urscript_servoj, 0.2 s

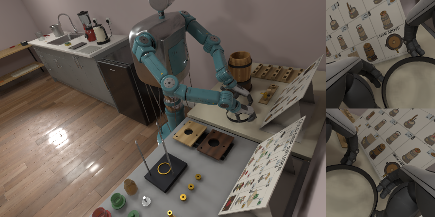R joints 59 26 -57 50 78 -45 -17, 626 -201 809, -9 17 -98, 89 46 0, 33, tips 6 24 123, 22 75 125, 6 69 124. L joints 67 -13 -92 43 27 -60 98, 582 -89 806, 6 -19 -98, -95 -31 0, 51, tips 3 -11 123, 23 -79 125, 6 -76 125. Torso joints 326. Base. Camera 825 -1023 1575, -55 59 -60, 81 54 -21
servoj([1.0310, 0.4619, -0.9984, 0.8732, 1.3600, -0.7904, -0.3039]) # right
rq_move(168) # right
set_thumb([0.006, 0.024, 0.123]) # right
set_index([0.022, 0.075, 0.125]) # right
set_middle([0.006, 0.069, 0.124]) # right
servoj([1.1776, -0.2300, -1.5975, 0.7466, 0.4675, -1.0537, 1.7076]) # left
rq_move(118) # left
set_thumb([0.003, -0.011, 0.123]) # left
set_index([0.023, -0.079, 0.125]) # left
set_middle([0.006, -0.076, 0.125]) # left
set_torso([0.326])
set_base([0.000, 0.000, 0.0000])

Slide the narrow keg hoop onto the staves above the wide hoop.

servoj([1.0420, 0.4904, -1.0055, 0.9630, 1.3352, -0.8240, -0.2227]) # right
rq_move(169) # right
set_thumb([0.015, 0.023, 0.124]) # right
set_index([0.023, 0.071, 0.125]) # right
set_middle([0.006, 0.071, 0.124]) # right
servoj([1.2088, -0.2208, -1.5713, 0.8042, 0.4803, -1.1023, 1.7038]) # left
rq_move(157) # left
set_thumb([0.015, -0.017, 0.124]) # left
set_index([0.024, -0.077, 0.125]) # left
set_middle([0.006, -0.077, 0.125]) # left
set_base([0.000, 0.000, 0.0001])
